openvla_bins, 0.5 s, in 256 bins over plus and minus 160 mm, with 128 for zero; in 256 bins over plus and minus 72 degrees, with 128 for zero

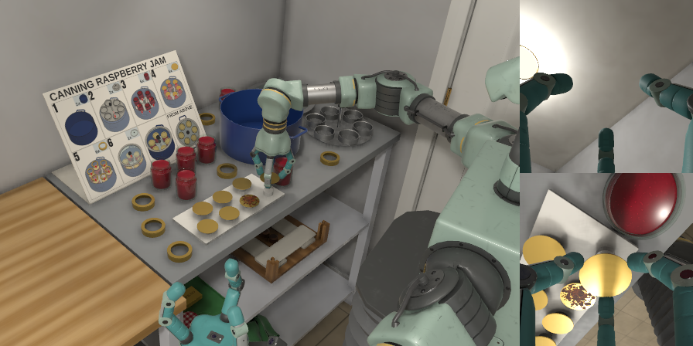R 28 8 1466, -6 81 59, 76 41 -49, 50, tips 0 -33 147, 28 16 147, -29 17 146. L -57 150 697, 6 -81 -58, 43 -51 75, 73, tips 0 45 147, 39 -22 146, -38 -23 146. Base. Camera 926, 6 -81 -58

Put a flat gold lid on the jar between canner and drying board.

156 53 124 130 94 103 63 128 128 128 128 128 128 128 128 128 128 128 128 128 128 128 132 128 128 128 128 128 128 128 128 128 128 128 128
